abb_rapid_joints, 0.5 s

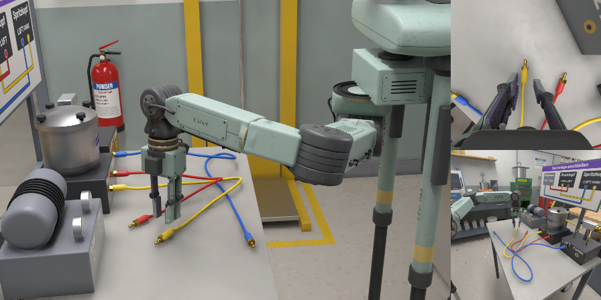R joints -68 102 80 110 80 96 80, 684 114 916, 5 8 -100, 84 -54 0, 29. Torso joints 617. Base. Camera 589 1200 1503, -4 -92 -38, -100 5 -3
MoveAbsJ [-68.5,102.5,79.9,109.6,80.0,96.1,80.2], vmax, fine, tool0;
g_MoveTo 29.2;
Set_torso [616.9];
Set_base [0.0,0.0,0.0];

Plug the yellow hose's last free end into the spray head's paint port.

MoveAbsJ [-69.8,98.8,83.7,112.0,84.1,92.9,84.7], vmax, fine, tool0;
